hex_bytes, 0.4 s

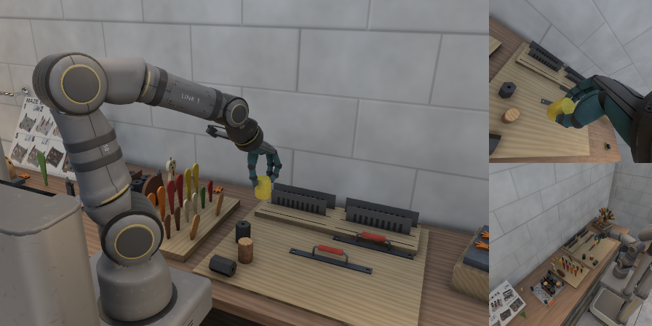R 47 393 869, 2 100 0, 76 -1 64, 32, tips 12 16 104, 18 60 105, 3 60 105. Base. Camera 657, 0 38 93, 100 -1 0

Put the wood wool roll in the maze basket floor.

CD87227F28137FA514CAE800800800800800800800800800800800800
